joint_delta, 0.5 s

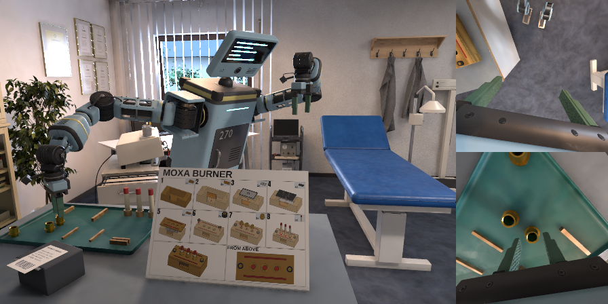R joints 91 136 -113 78 -69 60 33, -103 -762 57, -1 0 -100, -99 16 1, 42. L joints 120 18 -69 91 105 -114 79, 428 61 373, 0 0 -100, 0 100 0, 110. Torso joints 479. Base. Camera 1073 -1267 512, -61 77 -21, 79 62 -1

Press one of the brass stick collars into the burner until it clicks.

R520484463489493473503500 B500500500
